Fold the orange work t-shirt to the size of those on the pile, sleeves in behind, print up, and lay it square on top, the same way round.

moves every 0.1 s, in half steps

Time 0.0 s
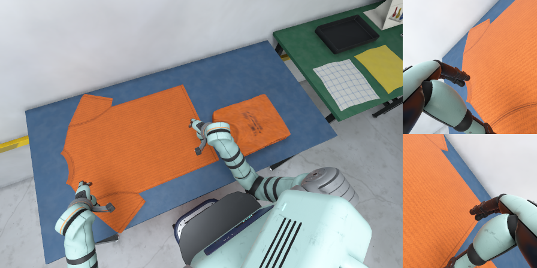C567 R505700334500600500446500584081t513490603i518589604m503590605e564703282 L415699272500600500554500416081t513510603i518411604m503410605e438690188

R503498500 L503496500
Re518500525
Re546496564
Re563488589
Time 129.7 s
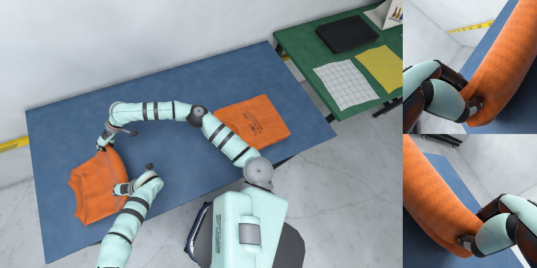C567 R412718324489599491424486437004t513534603i514550604m504550604e506682346 L436718280486599498598514510003t516465602i516449605m503450604e456645216

R500452497 L499452496
R502450496499500501500 L499452496500500503500
R500448494497500503500 L500450497
R502450496 L502450496500500503500
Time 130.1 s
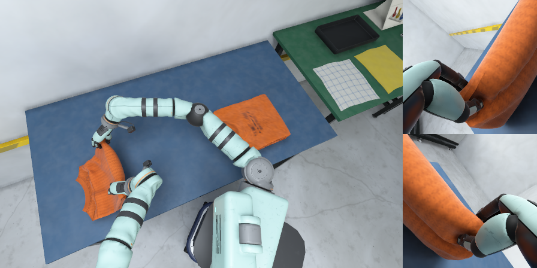C567 R412707324487599489424483437004t513534603i514550604m504550604e506677345 L435707279484599498598516510003t516465602i516449605m503450604e458640213

R502450496499502501500 L500448494498502504500
R503450494499502501500 L500450494
R503448494500500503500 L500450494
R503450494 L500450494500500503500
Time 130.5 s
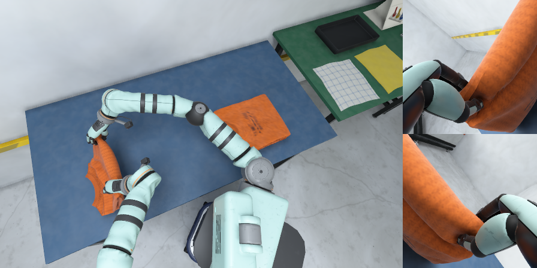C567 R412697323486598489424482438004t513534603i514550604m504550604e506673344 L435697278482598498598518509003t516465602i516449605m503450604e461636210

R503450494499502501500 L502450496e502492490
R504450496 L502450496500502503500
R504450496500502503500 L500452494
R504454496500502503500 L503452494500502503500
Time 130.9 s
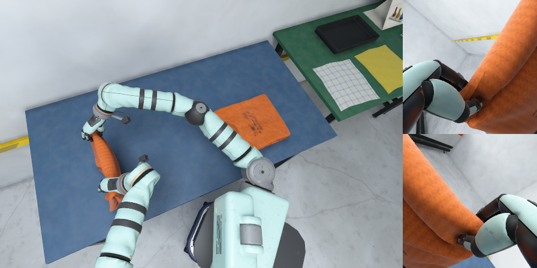C567 R412687323485598488423481439004t513534603i514550604m504550604e505668341 L434686278480598498598520508003t516465602i516449605m503450604e463632207

R506452495497504503500e492490488 L503452494500504503500
R506454495499504501500e492496486 L502454493
R507454496500504503500 L502456493500502503500
R509456495 L503456494500504503500
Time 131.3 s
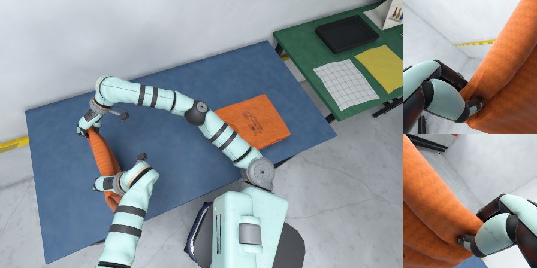C567 R412677322483598487422479442004t513534603i514550604m504550604e505665340 L434677277478598499597522505003t516465602i516449605m503450604e465630204

R510456493499502501500 L503456494
R510458493499504501500 L503458492500502503500
R509460495 L503458492500504503500
R509460495500502503500 L502460493
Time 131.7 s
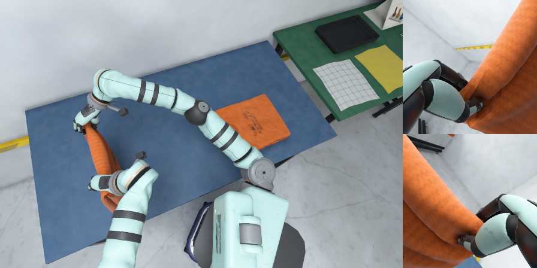C567 R414668322482597487421478443004t513534603i514550604m504550604e505661338 L435668276477597499597523503003t516465602i516449605m503451604e467627202

R509462495500504503500 L503464494500502503500
R510464496 L504464493500502503500
R510466496499502501500 L504464493
R511468495499502501500 L504466493501502501500
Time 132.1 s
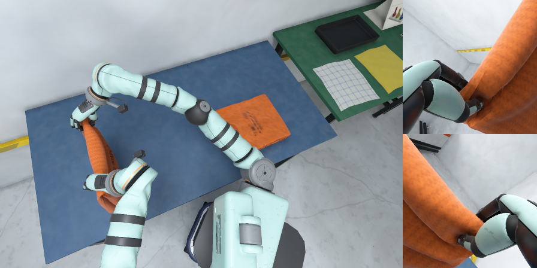C567 R415661321481597487420476445004t513534603i514550604m504551604e506657336 L435661275476597499597524502003t516465602i516449605m503451604e468625200

R511468495 L503468494500504503500
R509472495499502501500 L503472494
R506482495 L503484494
R504492499
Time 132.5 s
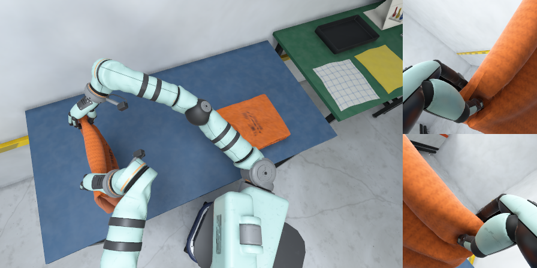C567 R416656321480597486419476446004t513534603i514550604m504551604e506655335 L435656274475597500597525500003t516465602i516449605m503451604e470624199

hold
hold
hold
L503496497
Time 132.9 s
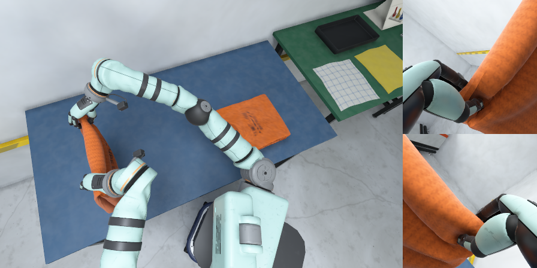C567 R416657321480597486419476446004t513534603i514550604m504551604e506655335 L435656274475597500597525500003t516465602i516449605m503451604e469624199

hold
R506498497 L503494497
R506498497
hold
hold
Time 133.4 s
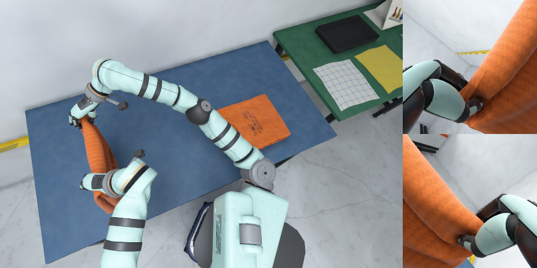C567 R416657321480597486419476446004t513534603i514550604m504551604e506655335 L435656274475597500597525500003t516465602i516449605m503451604e470624199

hold
hold
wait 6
Re489514494
Re479524492
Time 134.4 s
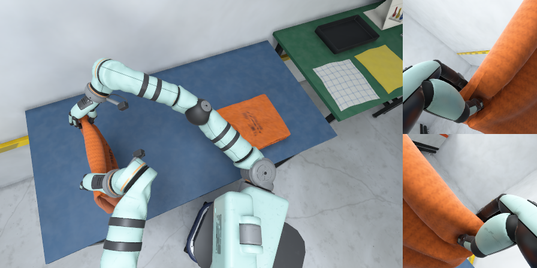C567 R416657321480597486419475446004t513534603i514550604m504551604e506656335 L435656274475597500597525500003t516465602i516449605m503451604e470624199

Re478526488 Le496504504
Re481522485
Re479520484
R504496496e478522480
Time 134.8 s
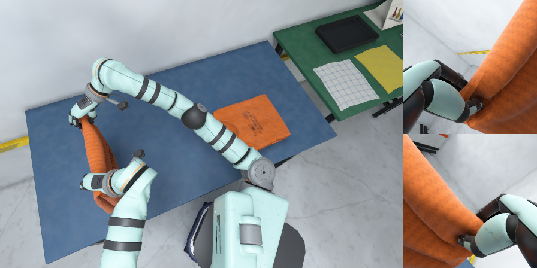C567 R416657321480597486419475446004t513534603i514550604m504551604e502661334 L435656274475597500597525500003t516465602i516449605m503451604e470624199

Re478522477
Rm500492497e482514478 L502496496500502500500
R506498495503504500500 L500498492500504500500
R510496490503506500500 L499496487500506500500
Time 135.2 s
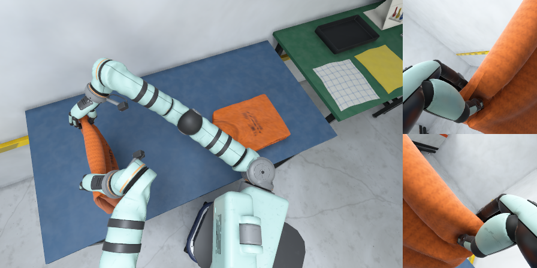C567 R416657321480597487419476447004t513534603i514550604m503550604e499665331 L435656274475597500597525499003t516465602i516449605m503451604e469624198

R512494489500508500500t503523489 L498496483501508499500
R512494486500508500500i503482493 L496494482501508499500
R512494486501510499500 L494494479499508499500
R513494488501510499500t503524488 L492494477499510499500
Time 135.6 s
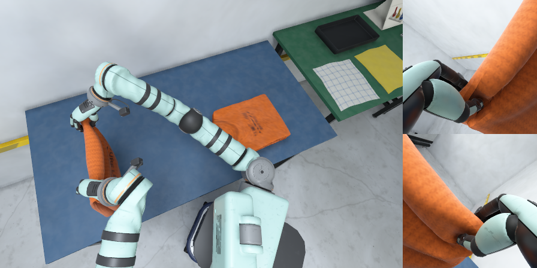C567 R418656319479597489415477453004t514534603i518550605m503550605e499668334 L433656270476597502597524493003t516465602i516449605m503451604e467626192

R515494483500512500500i499481492m501491496 L491496476500512500500
R515494481500514500500 L491496476500514500500
R515494481500514500500m500491496 L491494473499514499500
R518494481499514499500 L489494471500514497500
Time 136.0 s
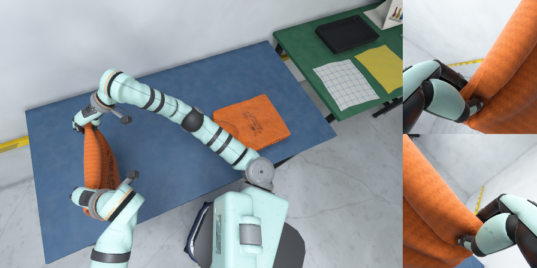C567 R421656315478597491411477462004t512534603i513550605m504550605e501670336 L431656265477597504596523483003t516465602i516449605m503451604e463629184

R518492478500514497500 L489494471501516499500t500478489
R516492476501516499500t504525487 L488496470500518497500
R518494475500518500500 L485494470499518499500
R518494475500518500500 L485494470500518500500
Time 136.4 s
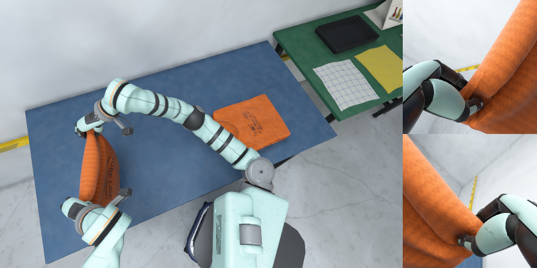C567 R424655310478597494406478473004t512534603i513550605m503550605e502670338 L428655259479598507593522470003t517465602i516449605m503451604e460634175

R519494474500518500500 L487494471501518499500
R519494471500518500500 L484494471500518500500
R519494471500518500500 L484496471500520500500
R521494469500520500500 L484496471500520500500
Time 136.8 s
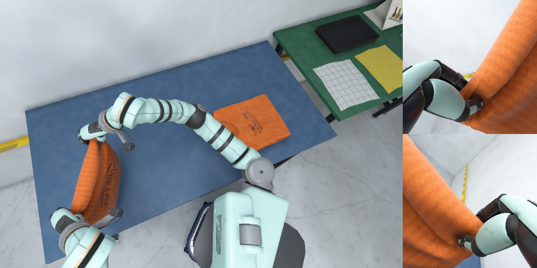C567 R428654304478597498403478487004t512534603i513550605m503550605e503668339 L424655253481598510587522457002t517465602i516449605m503451604e458639166

R521494467499520499500m501491496 L482494470500520500500
R522494465499520499500 L482494470500522500500
R522496465500522500500e495482486 L482494473500522500500
R521494464500522500500e496480484 L484494474500520500500
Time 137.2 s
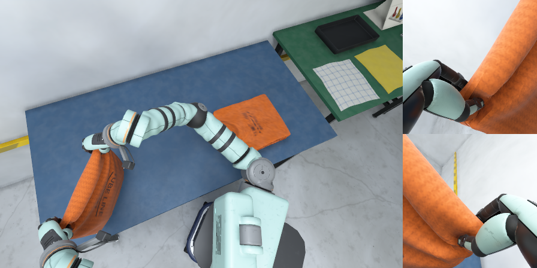C567 R432654297478598501403478503004t512534603i514550605m504550605e503664337 L419654246482598513579522443002t517465602i516449605m503451604e457645159

R519494462500520500500e498476483 L484496474500520500500
R522494462500520500500e496472479 L484496474500522500500i500520491
R521494461500522500500 L484494477500522500500e495522486
R521494461500522500500 L484494477500522500500
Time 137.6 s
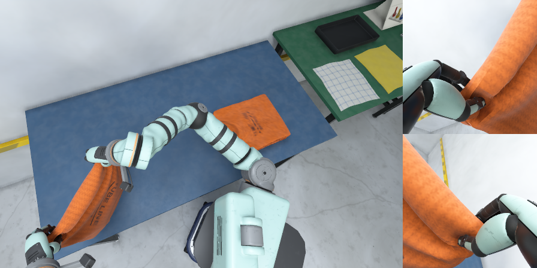C567 R436653288478597505404478519004t511533603i514550605m504550605e503657333 L415654241485598516569522431003t519466603i523450605m503451604e457649154

R518496461500522500500 L482496478500522500500t498476488i493519492m501508497
R518492461500522500500 L484492480500520500500i492517493
R520494460500520500500 L486494480500520500500
R521494458500520500500 L489494480501522501500t498474487i492517492m500509496
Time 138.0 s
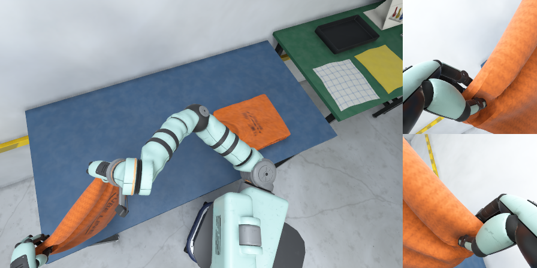C567 R439653279479597508409478535004t511533603i514550605m504550605e504648326 L411653236488598518556522420003t519467603i524452605m504451605e456653152

R520494460500520500500 L488496481500520500500
R517494462500520500500 L486494483500520500500i494519491
R517494462500520500500 L488494484500520500500t500475487i498521490
R517494462500520500500 L489496486499518501500
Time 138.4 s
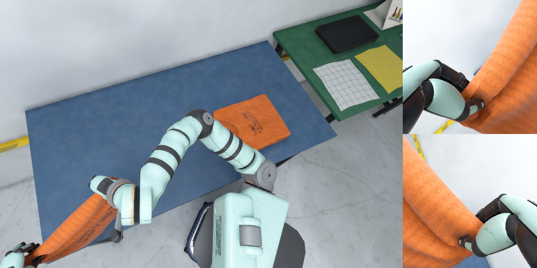C567 R442653270481597512416478549004t511533603i514550605m504550605e505639316 L407653232491598520543522412002t517466603i519450606m503452605e455655152

R517494462499518501500 L490496487499518501500m501508496
R515494464499518501500 L493494487500518500500
R514494465500518500500 L493494487500518500500i496520491
R514496465500516500500 L492496488500516500500
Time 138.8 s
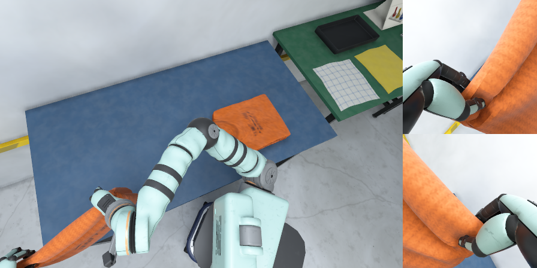C567 R445653262483597514423478560004t510534603i514550605m504550605e508632304 L405653228494598521530522407002t518466603i520451606m504452605e453656153

R512496466500516500500 L493496490500516500500
R511494468500514500500 L495494491499516501500
R509494469500514500500 L496494493499514501500
R509496472499514501500 L497496491500512500500
